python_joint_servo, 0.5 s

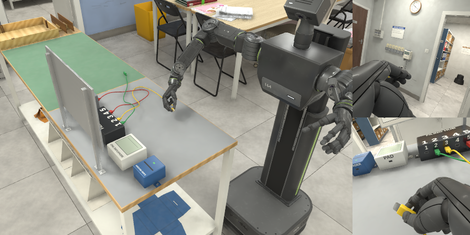R joints 94 102 -123 113 135 -20 6, 406 -362 68, 12 79 -60, 94 -28 -17, 2, tips 15 41 101, 18 58 107, 3 54 107, -8 32 50, -18 32 45. L joints -11 87 37 138 39 -67 121, 488 338 398, 81 -35 -46, -52 -79 -32, 81, tips 13 10 103, 18 -89 104, 3 -89 105, -11 -90 102, -24 -88 86. Torso joints 676. Base. Camera 1151 598 912, -50 -63 -60, -79 62 1
right.servo_j([1.640, 1.779, -2.152, 1.966, 2.350, -0.346, 0.096])
right.gripper.move(0.002)
right.move_thumb(0.015, 0.041, 0.101)
right.move_index(0.018, 0.058, 0.107)
right.move_middle(0.003, 0.054, 0.107)
right.move_ring(-0.008, 0.032, 0.050)
right.move_little(-0.018, 0.032, 0.045)
left.servo_j([-0.194, 1.511, 0.653, 2.403, 0.677, -1.170, 2.104])
left.gripper.move(0.081)
left.move_thumb(0.013, 0.010, 0.103)
left.move_index(0.018, -0.089, 0.104)
left.move_middle(0.003, -0.089, 0.105)
left.move_ring(-0.011, -0.090, 0.102)
left.move_little(-0.024, -0.088, 0.086)
torso.move(0.676)
base.move(0.000, 0.000, 0.000)

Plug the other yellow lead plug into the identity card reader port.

right.servo_j([1.731, 1.621, -2.275, 1.833, 2.794, -0.438, 0.094])
right.gripper.move(0.000)
right.move_thumb(0.014, 0.052, 0.096)
right.move_index(0.018, 0.048, 0.104)
right.move_middle(0.003, 0.047, 0.104)
right.move_ring(-0.008, 0.032, 0.049)
right.move_little(-0.017, 0.032, 0.045)
left.servo_j([-0.194, 1.510, 0.654, 2.405, 0.677, -1.171, 2.103])
